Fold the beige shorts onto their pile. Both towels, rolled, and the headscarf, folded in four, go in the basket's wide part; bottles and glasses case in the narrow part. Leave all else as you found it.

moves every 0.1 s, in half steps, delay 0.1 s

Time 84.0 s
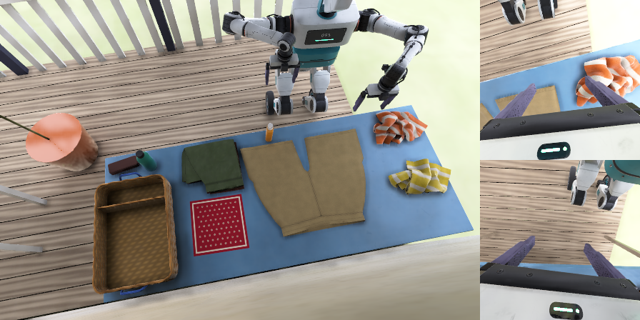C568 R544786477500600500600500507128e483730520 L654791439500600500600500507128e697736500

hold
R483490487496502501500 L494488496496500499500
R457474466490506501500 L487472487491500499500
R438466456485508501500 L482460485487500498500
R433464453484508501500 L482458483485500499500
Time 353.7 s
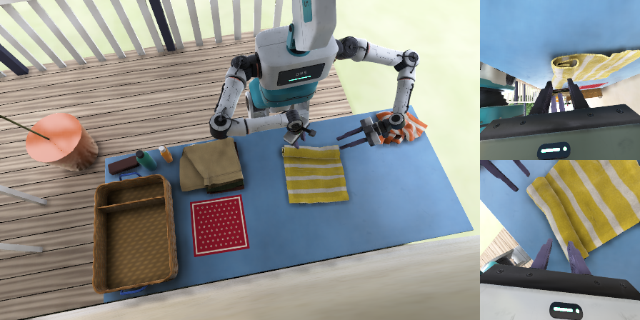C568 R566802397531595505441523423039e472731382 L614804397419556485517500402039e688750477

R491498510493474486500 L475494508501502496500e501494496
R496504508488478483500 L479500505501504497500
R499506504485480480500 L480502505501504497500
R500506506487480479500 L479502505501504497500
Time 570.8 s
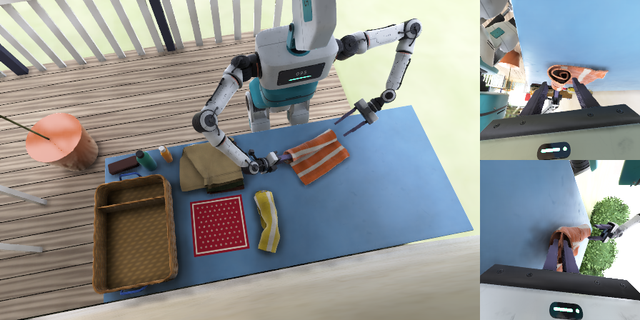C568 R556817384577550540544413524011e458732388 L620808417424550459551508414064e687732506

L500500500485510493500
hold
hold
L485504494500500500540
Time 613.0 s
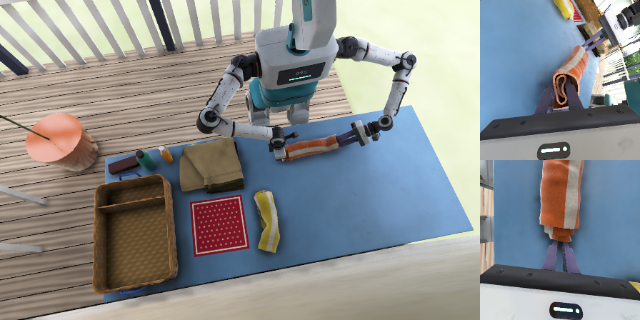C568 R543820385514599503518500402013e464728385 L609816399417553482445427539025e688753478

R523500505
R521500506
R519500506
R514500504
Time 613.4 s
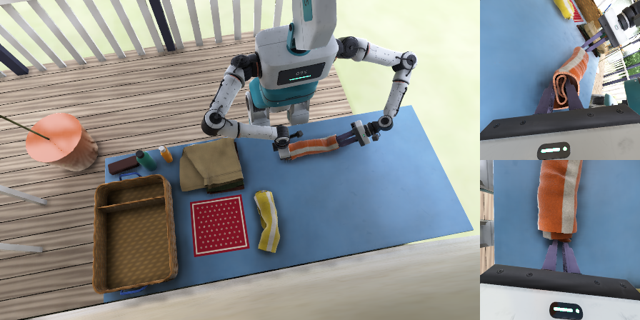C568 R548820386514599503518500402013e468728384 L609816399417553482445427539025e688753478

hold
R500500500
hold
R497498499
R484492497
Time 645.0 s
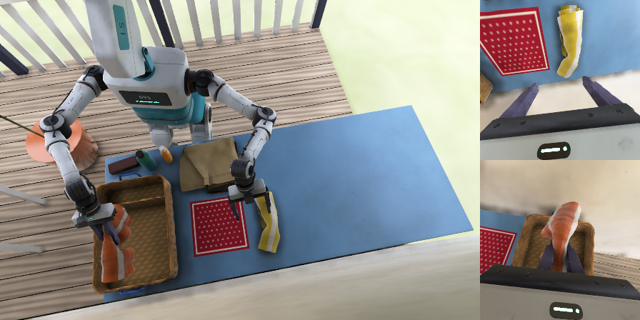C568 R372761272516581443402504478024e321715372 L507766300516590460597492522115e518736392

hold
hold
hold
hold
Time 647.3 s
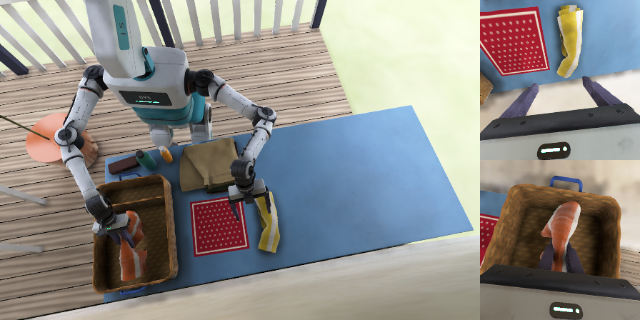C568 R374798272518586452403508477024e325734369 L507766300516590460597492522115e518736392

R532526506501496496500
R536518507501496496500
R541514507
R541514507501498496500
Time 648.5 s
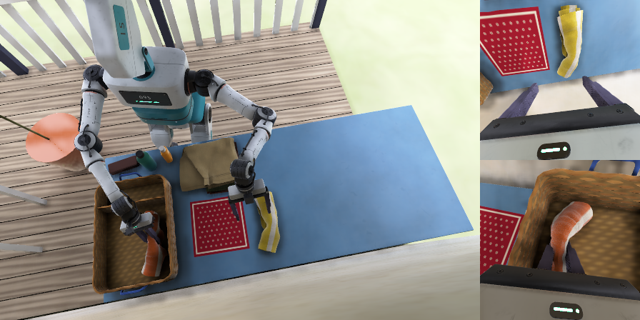C568 R398811276528585455405516472024e340743369 L507766300516590460597492522115e518736392

R518528502497496492500
R516526503497496492500
R510516503
hold
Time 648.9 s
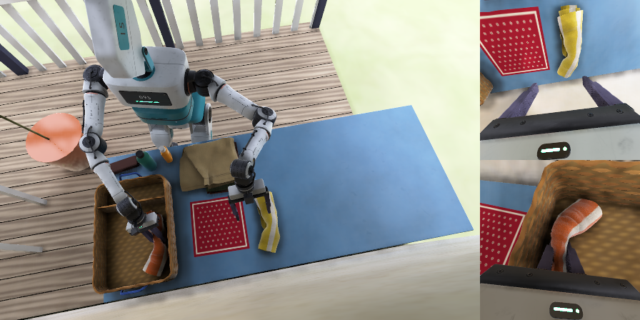C568 R402816277533583455407521470024e340746369 L507766300516590460597492522115e518736392

hold
hold
R503488501
R503474501501500502500
R503468501501502504500
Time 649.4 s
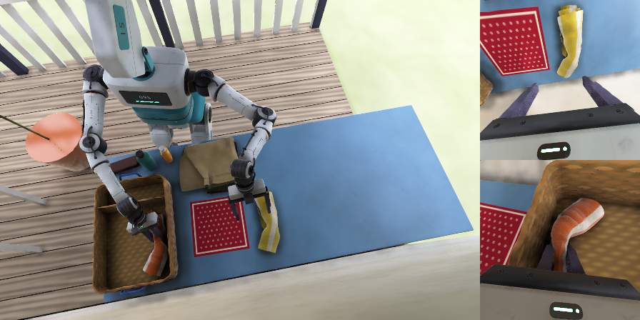C568 R402815277533583455407520470024e339745369 L507766300516590460597492522115e518736392

R503466501
R503466501499502503500
R501468502e496470495
R501480502e496478499
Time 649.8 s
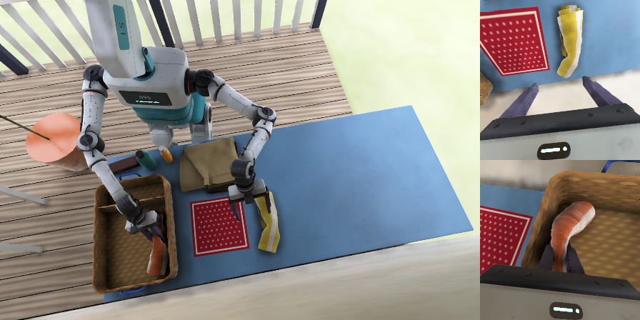C568 R403808277530584455406518471024e339739369 L507766300516590460597492522115e518736392

Re501494497
hold
hold
hold
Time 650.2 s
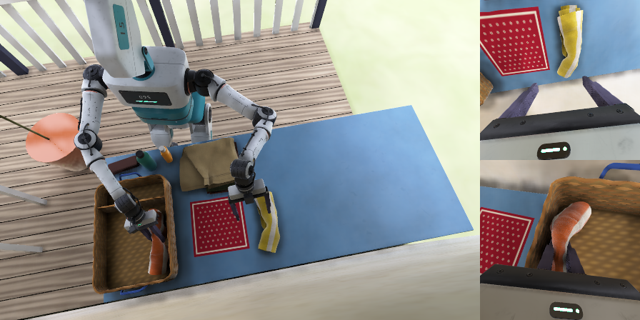C568 R403806277530584455406518471024e339738368 L507766300516590460597492522115e518735392

hold
hold
hold
hold
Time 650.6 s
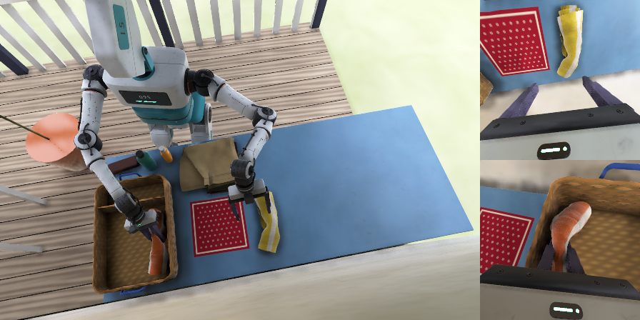C568 R403806277530584455406518471024e339738368 L507766300516590460597492522115e518735392

hold
R494514500499500503500
R489528498
R486534496499502503500
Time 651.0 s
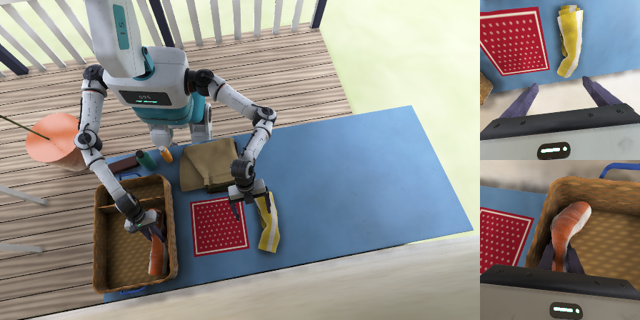C568 R402808277529584454406517471024e339740369 L507766300516590460597492522115e518735392

R486532496
R489530498499502503500
R489530498501502504500
R493520498
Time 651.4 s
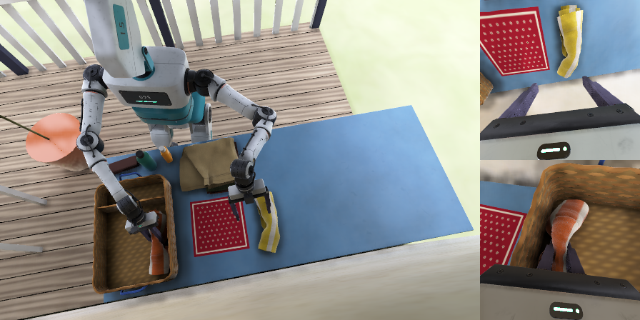C568 R399815277527584453405515473024e340743369 L507766300516590460597492522115e518735392

hold
hold
hold
hold
R494500500500500500540
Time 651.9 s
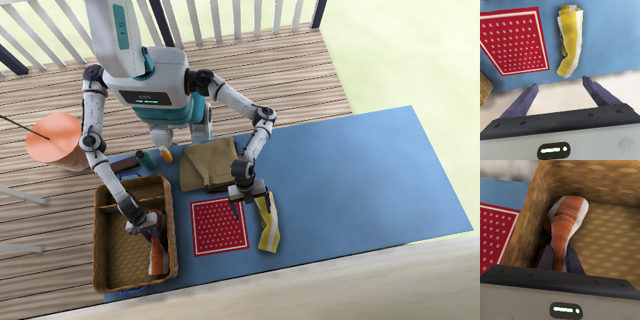C568 R399816276526585454405515473024e340744369 L507766300516590460597492522115e518735392

R489500499500500500540
R491500499500500500540
R497500499500500500540
R502498499500500500540
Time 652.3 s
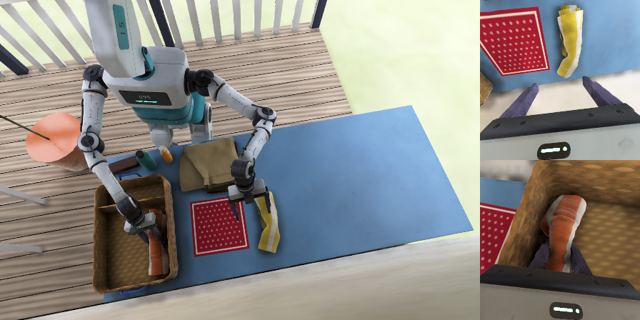C568 R397817276526585454405515473064e339744369 L507766300516590460597492522115e518735392

R502498499500500500523
hold
R500500500
hold
hold
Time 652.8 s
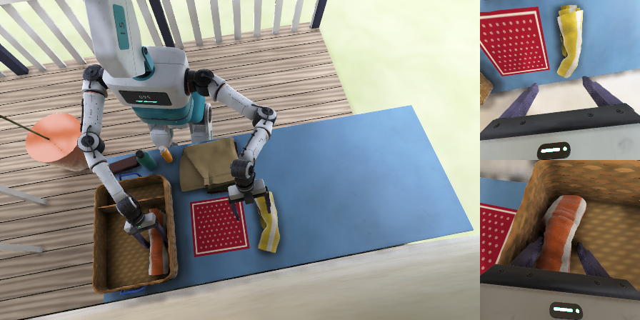C568 R397816276526585454405515473087e339744369 L507766300516590460597492522115e518735392

hold
R496482508 L513518500498500501500
R491466516499500503500 L525538500498502501500
R487458517499502503500 L530546500497502503500
R487460519501502502500 L528546501497502503500
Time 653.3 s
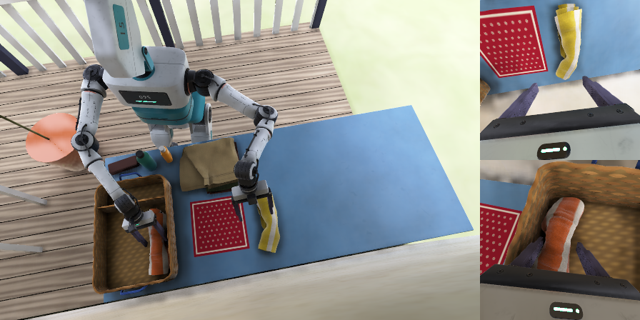C568 R396810279525584453405514474087e333738368 L511773300515590459598494521115e521738396

R487460519 L528546501497502503500
R489460518501500502500 L529544499
R489460518 L529544499497502503500
R487458517501502502500 L528546501
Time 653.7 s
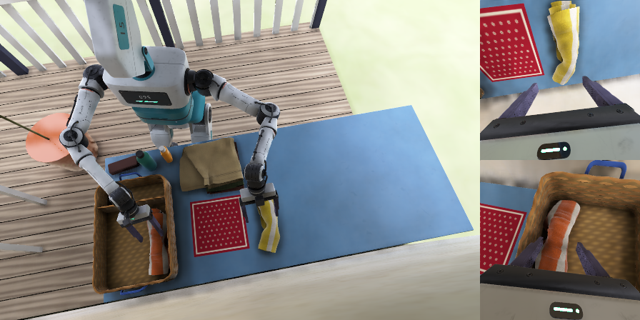C568 R393801283524585453404513474087e326731369 L517783300512589457598496520115e523740401

R479450518501502504500 L524544502
R468442517499502504500 L521544499498500501500
R463440517501502504500 L518544498497502503500
R465440516501502504500 L517544501
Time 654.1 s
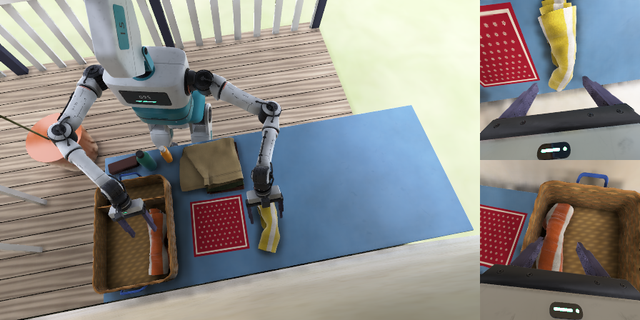C568 R387789287521585452403510476087e319723371 L522793300510589455598498519115e525742404

R467438515501502504500 L517544501498500501500
R465438516501502504500 L517546501498500501500
R463438515501502504500 L519544500
R467444515501502504500 L517540501499502503500
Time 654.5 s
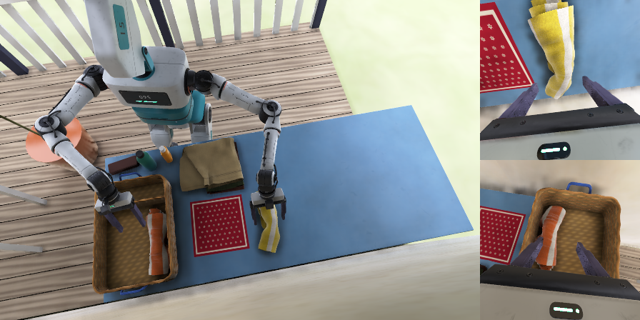C568 R379775290518586452403507478087e312715374 L526803300510588454598499519115e525745406

R480466511 L509526501
R492490503501500502500
hold
hold
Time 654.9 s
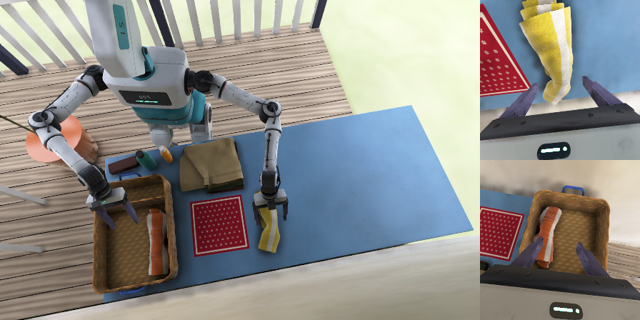C568 R376771291516586452403506478087e311713375 L527806300508588454598500518115e525745407

R500500500
hold
L499508498499500503493
L497522497498504507500
L497532497498506511500
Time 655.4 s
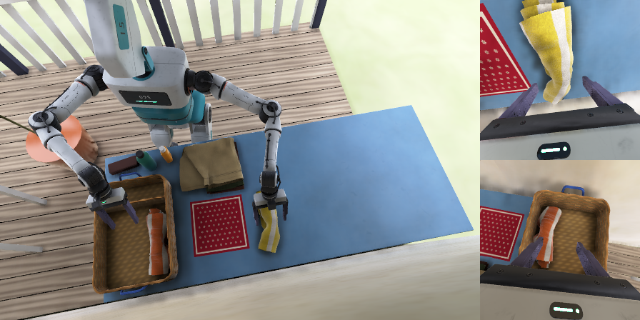C568 R376771291516586452403506478087e311713375 L527807300507588453598502518115e525746407

L494534496496508514500
L494532496496508514500
L495534498498506513500
L497526499499504509500
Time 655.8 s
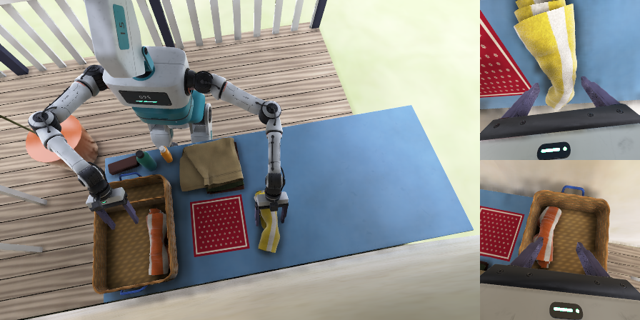C568 R376771291516586452403506478087e311713375 L526815299495587452599512512108e525748406

L499512498499502504500
hold
hold
L500504500500500500460
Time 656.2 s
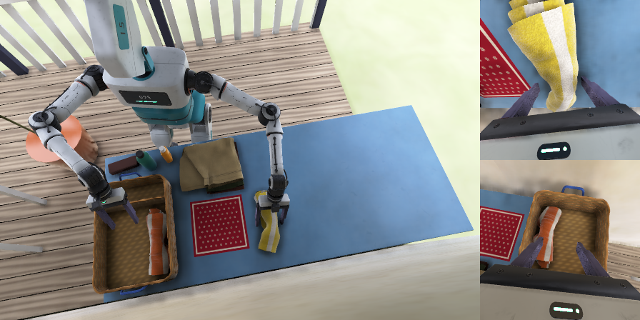C568 R376771291516586452403506478087e311713375 L526817299492587451598515510108e525749406

L501506502500500500460
L498506501500500500460
L500502500
hold
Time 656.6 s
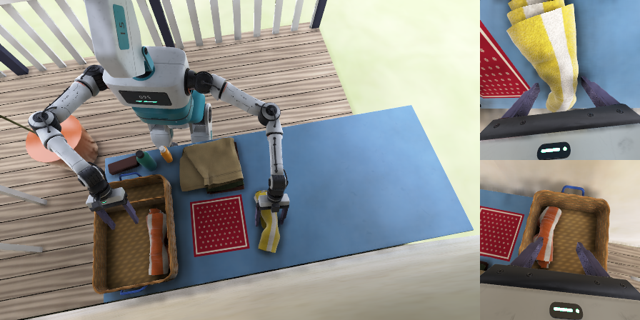C568 R376771291516586452403506478087e311713375 L525818299491587451598515510103e524750406

L500500500500500500472
hold
hold
L500502500500500500467
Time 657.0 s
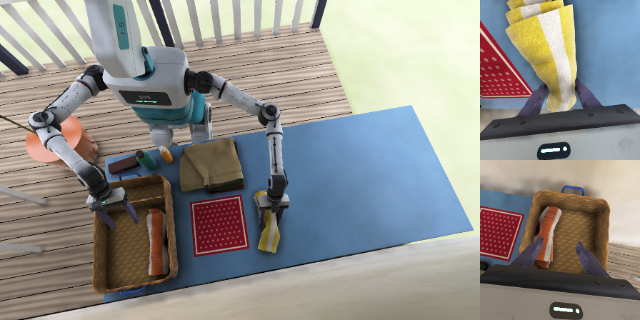C568 R376771291516586452403506478087e311713375 L526818299492587451598515510065e524750406

L500506500
hold
hold
hold
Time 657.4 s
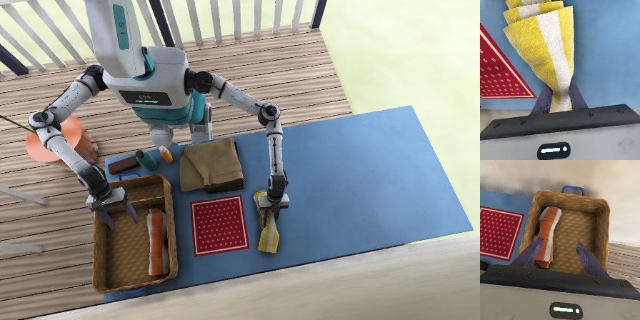C568 R376771291516586452403506478087e311713375 L526819299492587451598515510036e524750406

L500502500500500500490
L500502500500500500490
L500500500500500500490
hold
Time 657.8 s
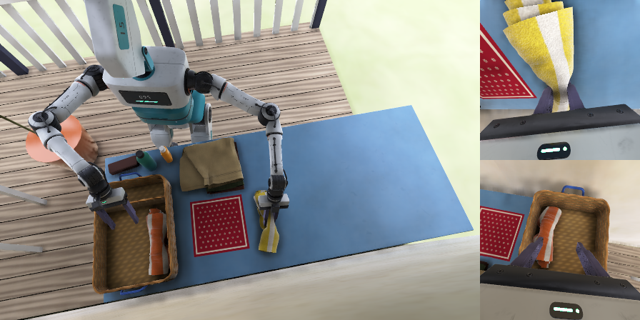C568 R376771291516586452403506478087e311713375 L526819299492587451598515510023e524750406

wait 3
R498498501 L500498500
R481490506501502502500 L498480501
R460482512499504504500 L498456501
R450478515498504505500 L497444503
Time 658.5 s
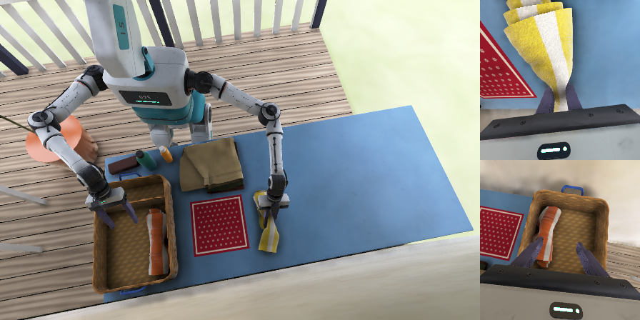C568 R374770292515587452402505479087e308711377 L525816299492587451598515510022e525748407

R450478515500502506500 L495444504
R451478512500502506500 L496446501
R452478514499502504500 L494446500
R458482514499502503500e475484519 L475450496500498500500
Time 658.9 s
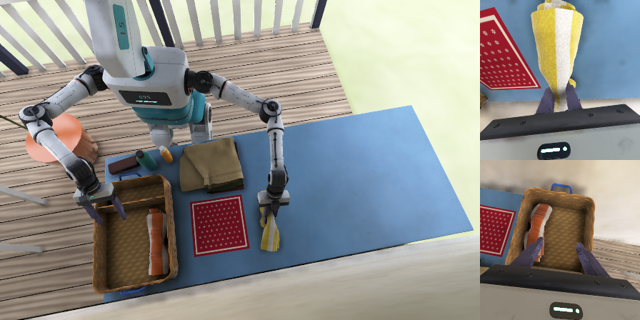C568 R363765295510587451402501481087e300709381 L524804300492587451598515510022e526745408

R468484511 L456454490499496498500e498486488
R472486510 L449458486499496498500
R472488512500500500500 L446458485498494501500
R472488512 L446458485498494501500
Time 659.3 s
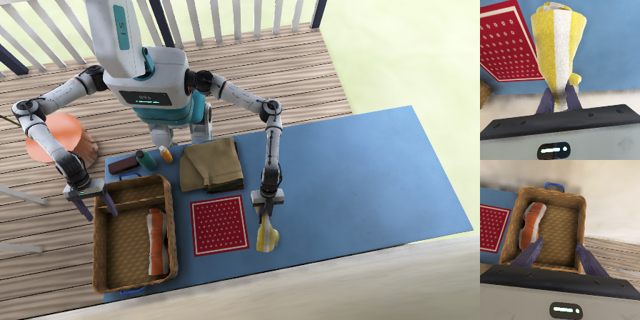C568 R355761298509586450402500481087e295707385 L515794297494587451598514513022e525743405

R472486512498500501500 L446458485499494498500
R472486510 L448458484499494498500
R472486512 L447458486499494498500
R472488512499500498500 L447458486499494498500
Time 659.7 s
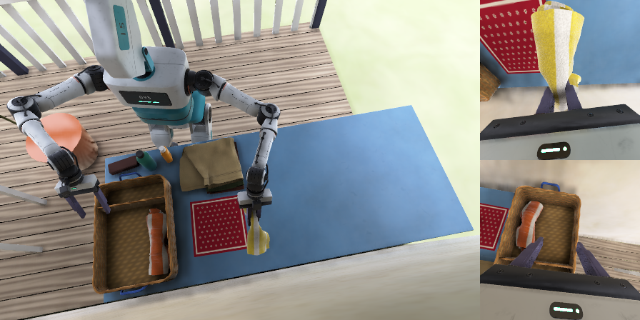C568 R349758300509586449402500481087e290707389 L504784294497586450597513518022e522742399

R472488512 L446456485499494498500
R470488512 L448456484498494501500
R470488512498500501500 L449458486498494501500
R472486512 L449458488499494498500
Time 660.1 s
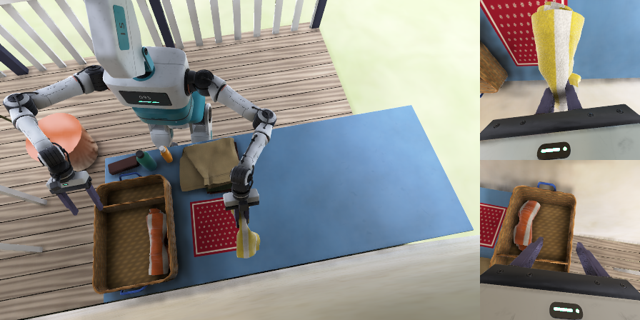C568 R342755303510585449402500481087e285707393 L492775291500586449597513522022e517741391

R474486509 L447460486499494498500
R481492506500498500500 L441474482499494498500
R491496503498494501500 L435488482497494499500
R494498502498494501500 L432494481497494499500
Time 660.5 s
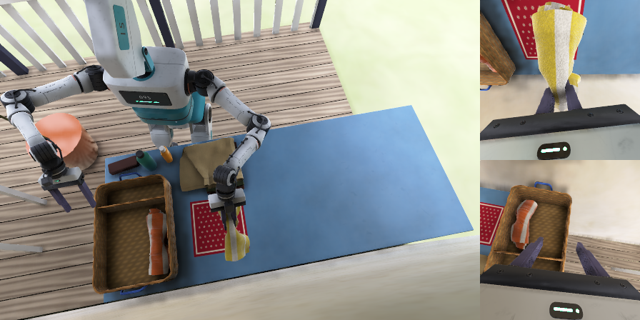C568 R338753305510585448402500480087e282708396 L479768287503586448596512526022e509739382

R494498502500494500500 L432494481497496499500e460492463
R494496502499494498500 L432492481497496499500e459490466
R492496503499494498500 L432492481496494499500e457490466
R492498503498494501500 L430494482496494499500
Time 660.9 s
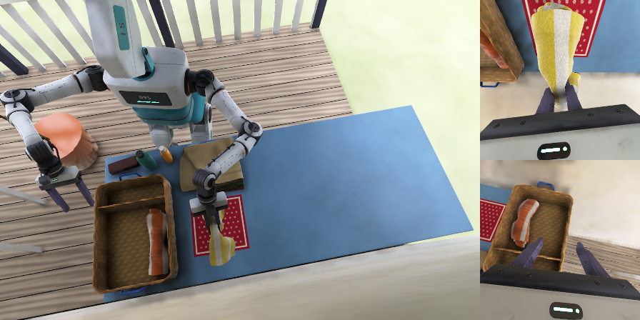C568 R336752305513584448403500475087e280708398 L464766283506585447595511529022e500737374

R492498503498494501500 L432494481
R494496502500492500500 L432494481498496501500
R494496502499494498500 L432492481496494499500
R492496503497494499500 L432492481496494499500
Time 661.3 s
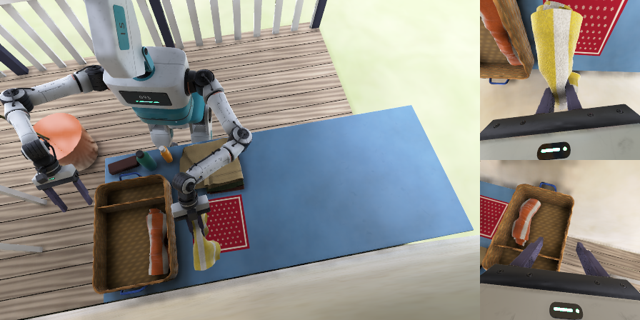C568 R335752306516584448405500470087e278710399 L449765279508583446594512532022e488736367

R493496504498494501500 L432492481497494499500
R494496502500494500500 L432492481497496499500
R494496502500494500500 L437492483497496499500
L461494490
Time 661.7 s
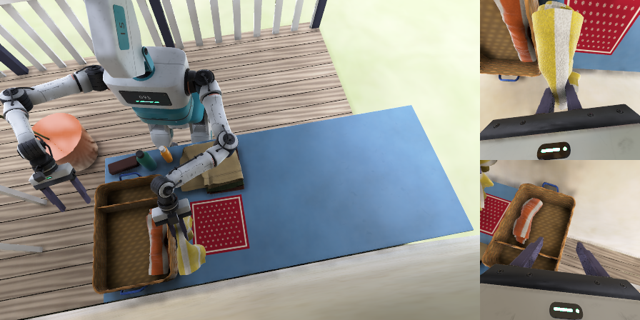C568 R333751306519583448406500466087e277710400 L434763274511582444593511535022e474734362

R500500500500498500500
R502500499 L502500499
hold
hold
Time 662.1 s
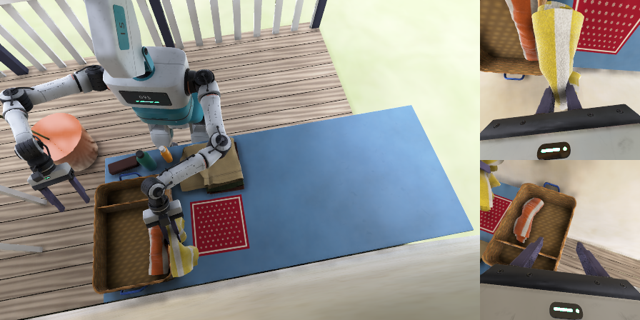C568 R333751306520583448406500465087e276711400 L431763274511582444593512535022e473734362

hold
hold
hold
hold
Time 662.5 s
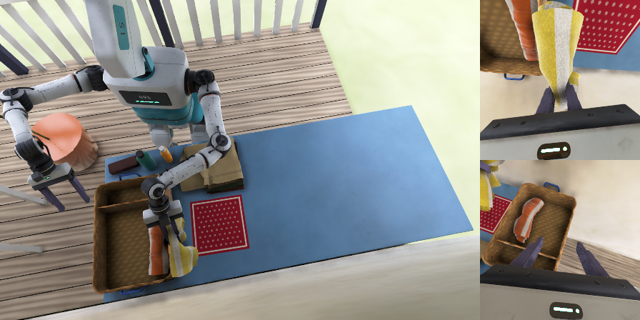C568 R333751306519583448406500465087e276711400 L431763274511582444593512535022e473734362

hold
hold
hold
hold
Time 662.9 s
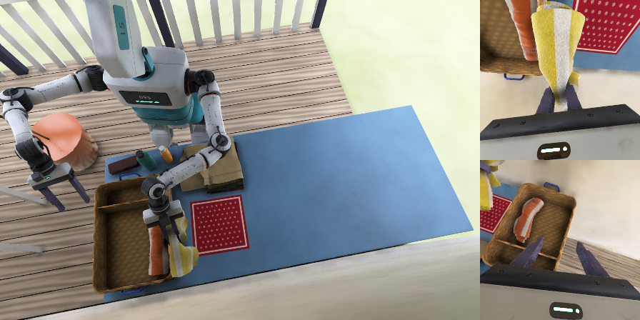C568 R333751306519583448406500465087e276711400 L431763274511582444593511535022e473734362

hold
hold
hold
hold
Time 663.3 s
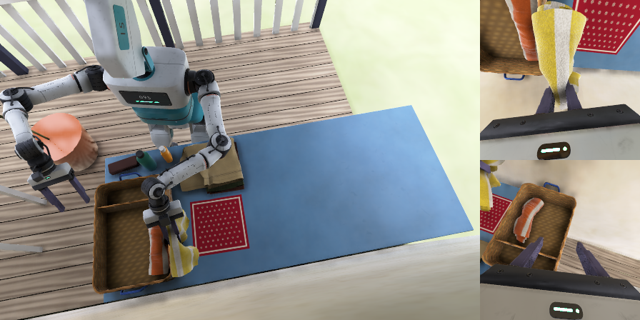C568 R333751306519583448406500465087e276711400 L431763274511582444593511535022e473734362

hold
hold
hold
hold
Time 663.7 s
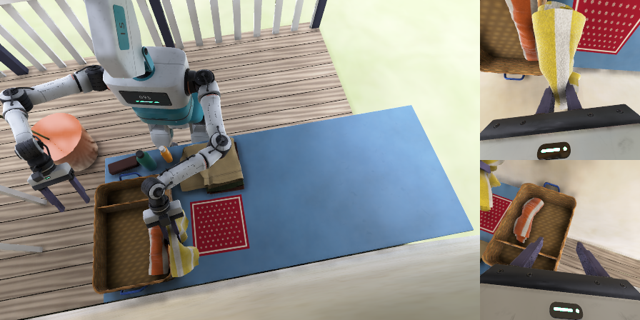C568 R333751306519583448406500465087e276711400 L431763274511582444593511535022e473734362

hold
hold
hold
hold
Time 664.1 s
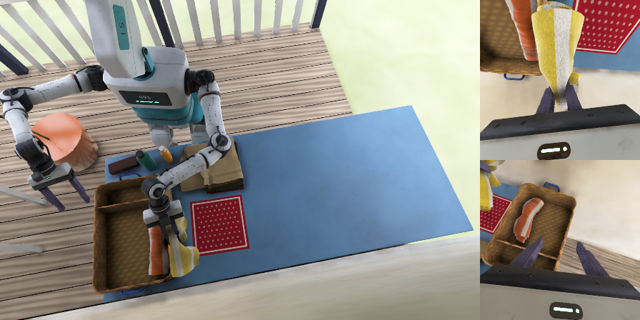C568 R333751306519583448406500465087e276711400 L431763274511582444593511535022e473734362

hold
hold
hold
hold
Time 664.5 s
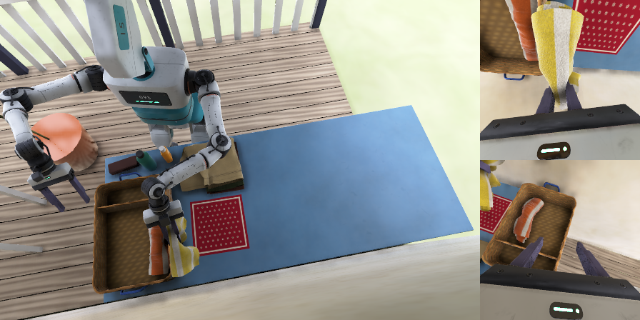C568 R333751306519583448406500465087e276711400 L431763274511582444593511535022e473734362

hold
hold
hold
hold
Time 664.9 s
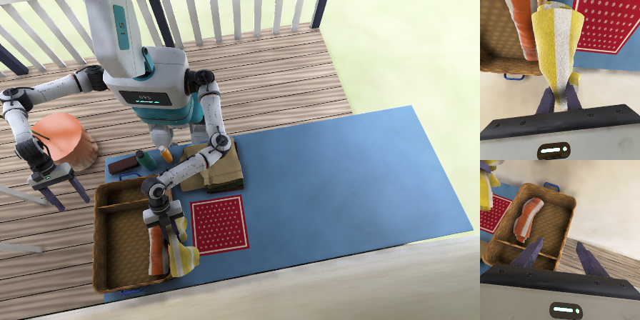C568 R333751306519583448406500465087e276711400 L431763274511582444593511535022e473734362

hold
hold
hold
hold
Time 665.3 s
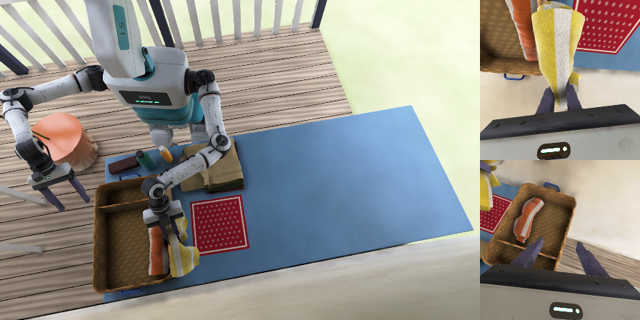C568 R333751306519583448406500465087e276711400 L431763274511582444593511535022e473734362

hold
B500500498
B500500487
B500500470
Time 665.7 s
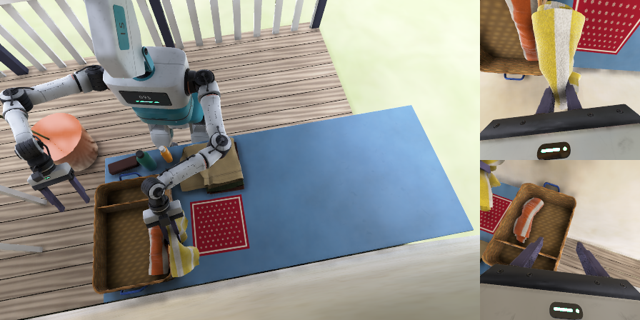C568 R332751307519583448406500465087e276711402 L430763273511582444593512535022e472734361

R496500501 L496500501 B500500454
R494500502 L494500500 B500500443
B500500438
L498498501 B500500440
